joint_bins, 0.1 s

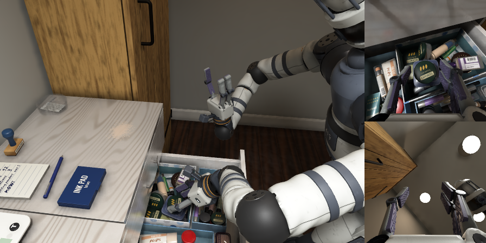R joints 75 39 83 92 63 -108 159, 400 -163 399, 21 8 98, -64 77 7, 74. L joints 104 29 57 108 14 55 100, 487 74 86, 64 -20 -74, -31 -95 -1, 66. Torso joints 356. Camera 409 630 812, 10 -80 -60, -99 -12 1

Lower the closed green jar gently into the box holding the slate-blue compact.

128 128 128 128 128 128 128 157 136 132 129 139 134 133 126 139 128
